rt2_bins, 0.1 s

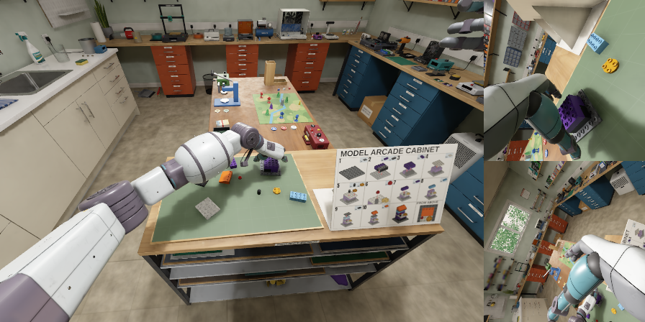R 519 -417 618, 72 69 -12, 61 -70 -38, 119, tips 21 -14 152, 30 130 154, 6 130 155. L 785 -189 58, 49 -9 -86, 14 99 -3, 82, tips 21 11 153, 21 -128 153, 8 -54 93. Camera 141 -6 670, 72 -5 -69, -7 -100 0

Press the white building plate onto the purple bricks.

0 128 128 128 128 128 128 0 128 128 128 128 128 128 128 128 128 128 128 128 128 128 128 72 128 128 128 128 128 128 128 128 128
